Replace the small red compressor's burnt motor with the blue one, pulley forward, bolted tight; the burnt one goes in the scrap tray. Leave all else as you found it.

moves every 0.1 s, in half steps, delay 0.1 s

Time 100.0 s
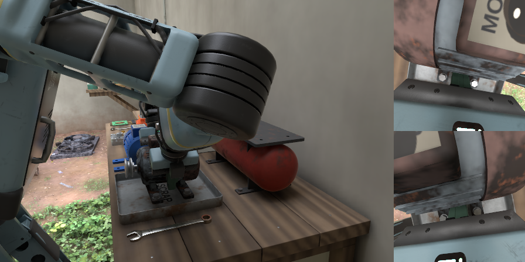C515 R478585424485589544595501531000e507510329 L472585444511593465405499468000e437495525

R488504525 L506512476
R488498525 L506504476
R490490525 L506498476
R490490523 L506500476
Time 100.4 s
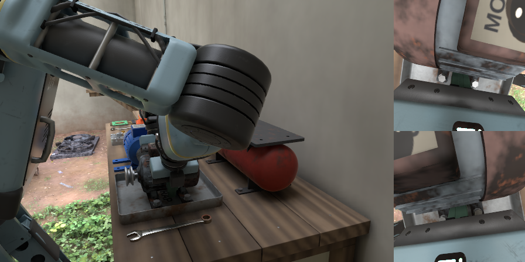C515 R478590424485588544595500532000e505513330 L472589444512593465405500468000e437499524

R492490523 L508498477
hold
hold
R495490516 L505498484498502500500
R497490508504500500500 L503498492
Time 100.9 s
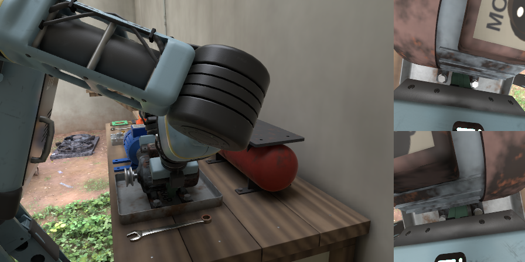C515 R478590424485588545595500532000e505513330 L472590443512592464405500468000e436499524

R500490500 L500498500
R501490492 L497498508500500500500
R503484486 L495488514
R505476484 L495476518
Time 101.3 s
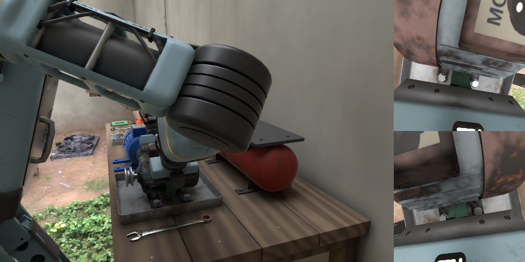C515 R478589423485587546595500532000e505513328 L471589444512592463405500468000e435499525

R510454479e506464474 L494452522e484458519
R510436471e507450464 L492430525e476444526
R511416469e505442460 L492410523e470438528
R508402475e505438462 L492398519500500500510e466436525
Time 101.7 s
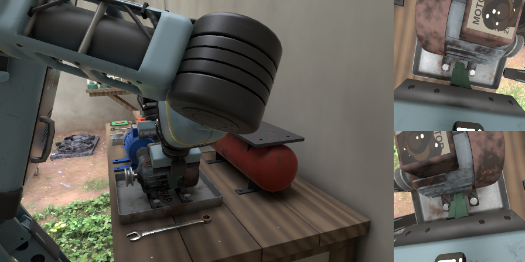C515 R480578418485587546595500532000e506506322 L470578449512592463405500468000e431492529

R503398490e506440478 L493396517502500500507e466436521
R495406508500500502500e508448499 L488406521504500502514e465442515
R483424531 L477426536510500505500
R472446552 L463452557515500507528
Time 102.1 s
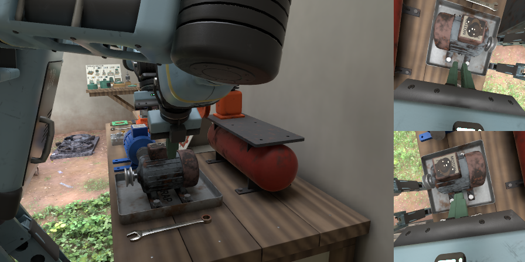C515 R480557416485587546595500532000e507494317 L468556454512593465405500468016e424478534

R460472573 L451476578521500508500
R450488590e517502610 L442490596527498508527e430482524
R444496598e508508621 L439500601529498510500e426486522
R446498596500502498500e498510618 L440502599529498510520
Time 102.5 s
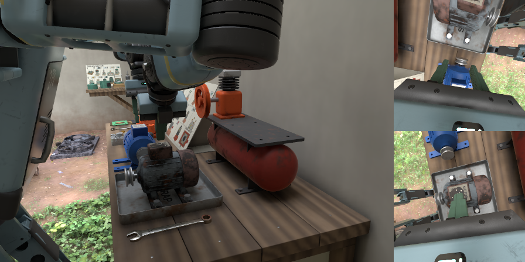C515 R470552433484587546595501532000e511492334 L457552472506598482405500468057e410473539

R451500584e491510604 L447508584525498508500e432520516
R458502571e489510585 L458514567519498508503e445530513
R470500552e489508559 L474516544514500505500
R481498533e491502535 L490514523
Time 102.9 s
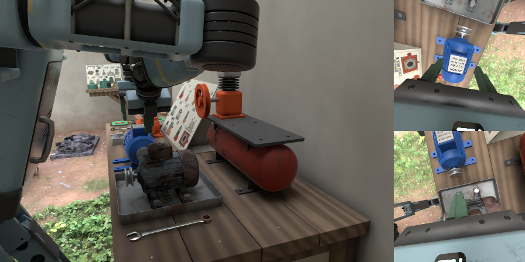C515 R460552450485588546595500531000e509494358 L446554488500600498406499466074e395476543

R493498513 L497508508
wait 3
L500500500
hold
R500500500
hold
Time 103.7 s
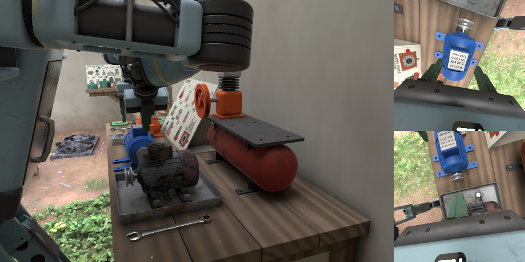C515 R458552453485588546595500531000e508494362 L445555490500600500406500467074e393476543

L500502500
L500512500
L502524500502500500496
L504538502e514524499
L506548502500498500495e510534501
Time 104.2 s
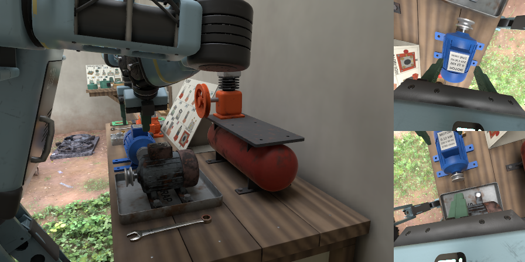C515 R458552453485588546595500531000e508494363 L445559490500600501406500467070e394477543

L504546502e512526499
L504536502
L500524500
L500512500
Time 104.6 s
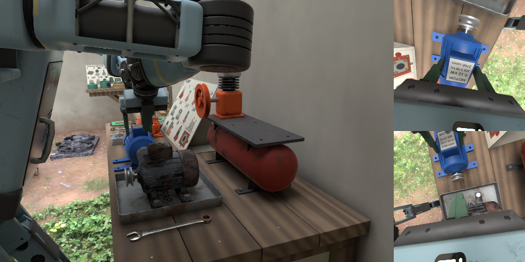C515 R458552453485588546595500531000e508495363 L446568491500600500406500466068e397483543

L500506500
hold
hold
L500500500500500500460
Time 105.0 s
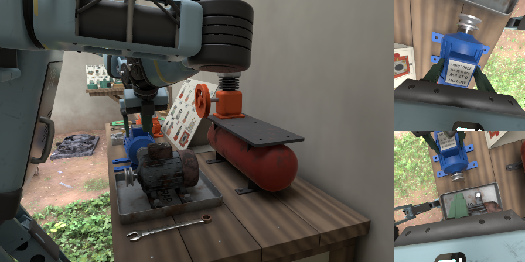C515 R458552453485588546595500531000e508495363 L446569491500600500406500466068e397483543

L500500500500500500460
L500500500500500500460
L500500500500500500460
L500500500500500500490
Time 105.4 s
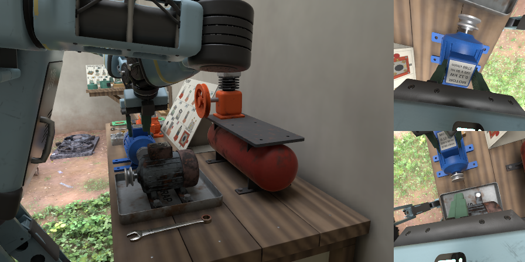C515 R458552453485588546595500531000e508495363 L446569491499600500406499466052e398483543

L500500500500500500490
L500500500500500500490
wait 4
L500498500
L500494500
L500490500500508500500
L500484498500518500500
L500484496500532500500
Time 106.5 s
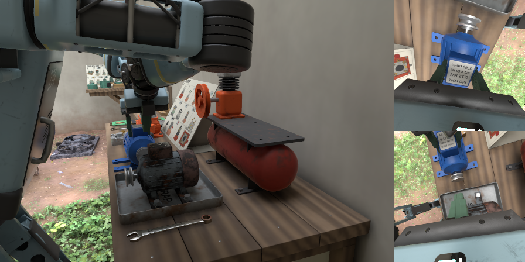C515 R459552453485588546595500531000e508495363 L446569491499600500405499469052e398483543

L502482494500546500500
L504482494500554498500
L504482494500556500500
L504482494500556500500
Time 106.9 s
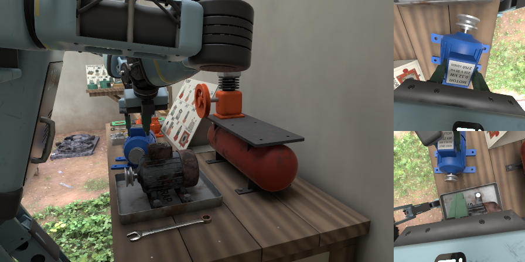C515 R459552453485588546595500531000e508495363 L446569491499600500400499500052e397483543

L504482494500554498500
L504482494500554498500
L504482494500554500500
L504482494500554498500
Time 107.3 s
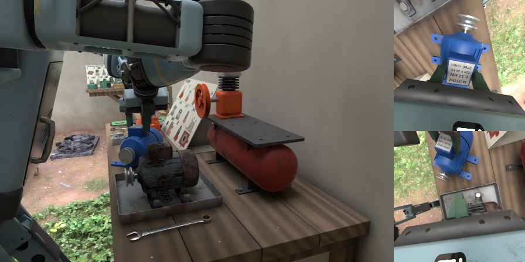C515 R458552453485588546595500531000e508495363 L446569490499600500408500538052e398483543

L502482494500554498500
L502482494500554498500
L502482494500554500500
L504482494500552498500
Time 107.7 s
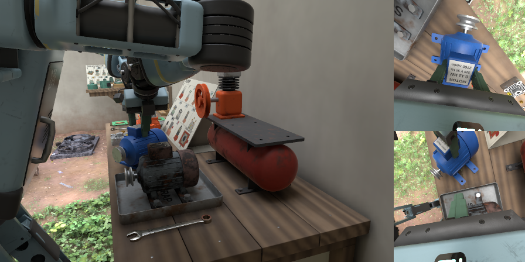C515 R458552453485588546595500531000e508495363 L446568490499600500429500570052e399483542

L502482494500550498500
L500482494500540500500
L500482496500526500500
L500482496500514500500
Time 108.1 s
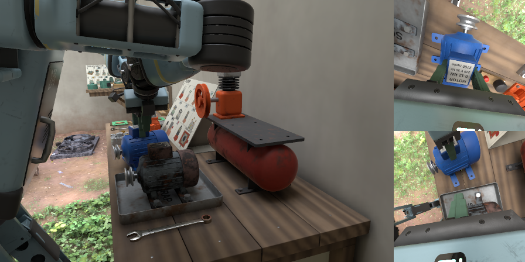C515 R459552453485588546595500531000e508495363 L447568489500600500454500589052e400482542

hold
hold
hold
L500492498500500500522
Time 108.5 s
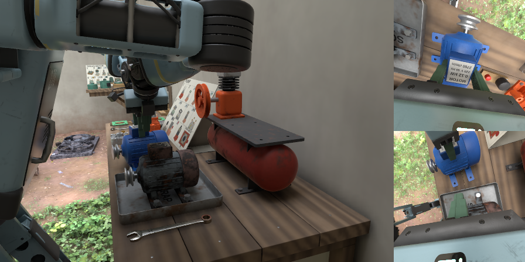C515 R459552453485588546595500531000e508495363 L447568489500600500457500590052e400482542

L500496500
L496492502e490508501
L496482502500498502500
L498464502500488502500
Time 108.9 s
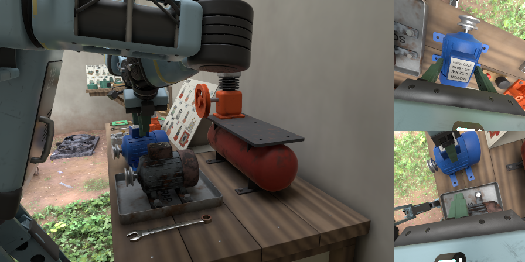C515 R458552452485588546595500531000e508495362 L447566489500600500457500590074e399482542

L498456500500474500500
L500462500500452500500
L500476500500432500500
L500488500500420500500
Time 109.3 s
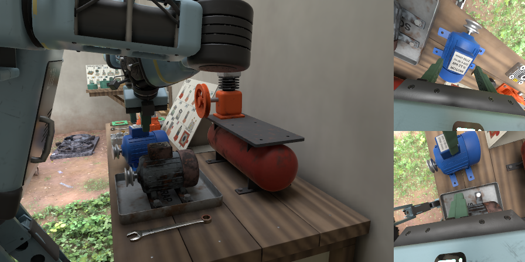C515 R458552452485588546595500531000e508495363 L447558489500600500435500576074e396481543

L500494500500414500500e500498500
L500498500500410500500
L500498500500410500500
L500498500500410500500
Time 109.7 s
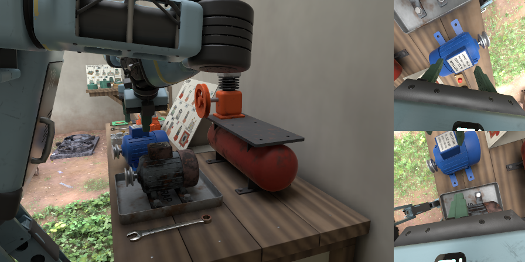C515 R458552453485588546595500531000e508495363 L447557489499600500402499521074e396481543

L500498500500410500500e500498500
L500498500500412500500
L502496500500412500500
L500498500500410500500
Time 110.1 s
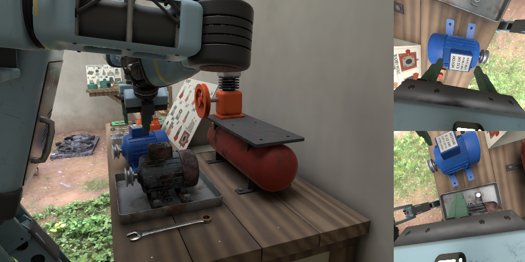C515 R458552453485588546595500531000e508495363 L447556489499600500410499456074e395481543

L500498502500410500500e498500500
L500498500500408500500
L500498500500410498500
L500498500500412498500
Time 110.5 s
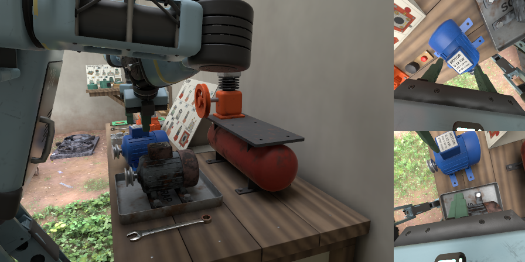C515 R458552453485588546595500531000e508495363 L447556489499600500458500409074e395482543

L500498500500410500500e500500500
L500498500500416500500
L502498500500428500500
L500498500500446500500
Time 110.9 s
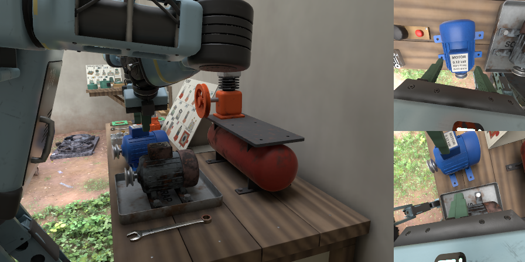C515 R458552453485588546595500531000e508494363 L447555489500600500520500402074e394483543

L500500500500466500500
L500500500500484500500
hold
hold
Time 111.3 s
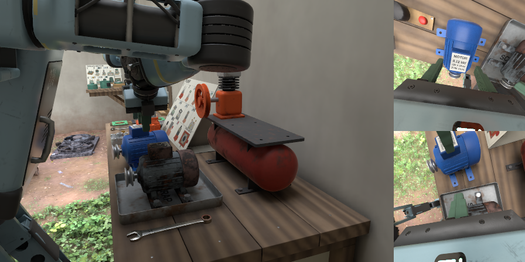C515 R458552453485588546595500531000e508495363 L447555489500600500541500409074e394483543

R501504510500498500500 L498500506498514496494
R500508524500494500500 L495500516497530492478
R500512542500490500500 L492498525495552486500
R501516556500486500500 L489496533494570479480
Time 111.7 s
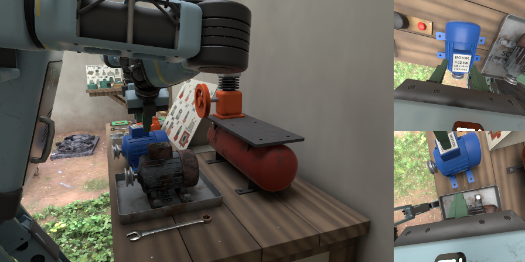C515 R458553456483588545594500534000e508495365 L446555491504600498526497403052e390484543

R501524560500486500500 L487498537494574477500
R499532556500486500500 L487498537494574479500
R500538548502488500500 L489498533494574479482
R501540534502492500500 L489496533494572479500
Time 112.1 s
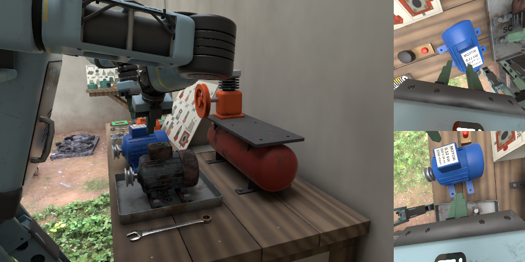C515 R458559469478588543590500544000e504498374 L444555499516598487471492405027e370485542

R502542522500494500500 L487496533494570479500
R501538514 L485502531494570479490
R500532506 L485514531494570481500
R500522500 L488532527495560484495e487506493
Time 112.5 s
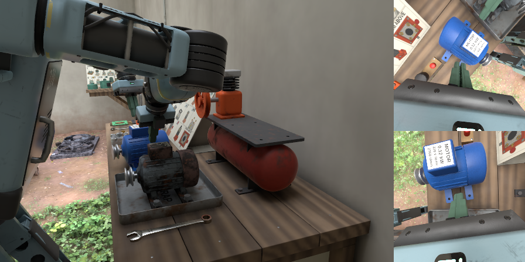C515 R459567473477587543588501547000e500504379 L441555506520594473427496432002e357486539

R502510500e500498502 L493556517497540488500e504510500
L495566508499520494500
L500554504
L498536500
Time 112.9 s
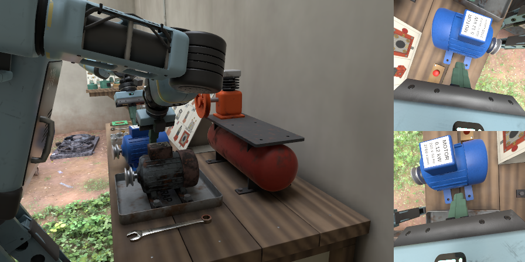C515 R459569474477587543588500547000e500505380 L439566510519592465412500453000e357487539

R500500498 L500514500
L500502500
hold
hold
hold
